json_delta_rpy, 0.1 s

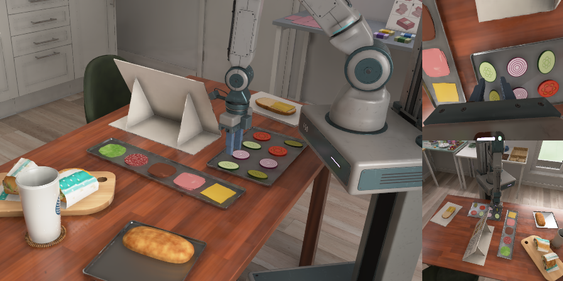R 354 -147 65, 0 0 -100, -72 -69 0, 34. Base. Camera 700 1059 717, -20 -87 -45, -98 20 5

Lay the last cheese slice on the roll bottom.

{"arm": {"position": {"x": 13.1, "y": 20.3, "z": -2.4}, "rotation": {"roll": 0.0, "pitch": 0.1, "yaw": 0.8}}}
